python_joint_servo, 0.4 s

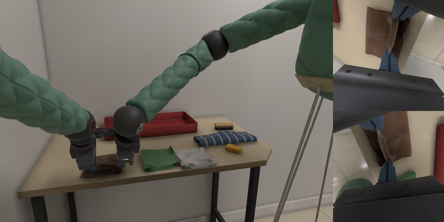R joints 69 -14 -115 82 44 -84 48, 579 356 32, 49 -12 -86, 76 -43 49, 2. L joints 48 75 -88 110 54 -29 -68, 623 440 32, 40 -28 -87, -78 40 -49, 3. Torso joints 865. Base. Camera -55 697 417, 73 -62 -28, -65 -76 0
right.servo_j([1.200, -0.244, -2.013, 1.425, 0.770, -1.470, 0.841])
right.gripper.move(0.002)
left.servo_j([0.836, 1.301, -1.539, 1.925, 0.947, -0.514, -1.192])
left.gripper.move(0.003)
torso.move(0.865)
base.move(0.000, 0.000, 0.000)

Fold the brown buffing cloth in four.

right.servo_j([1.194, -0.252, -2.021, 1.413, 0.763, -1.479, 0.850])
right.gripper.move(0.000)
left.servo_j([0.826, 1.300, -1.538, 1.919, 0.935, -0.493, -1.186])
left.gripper.move(0.000)
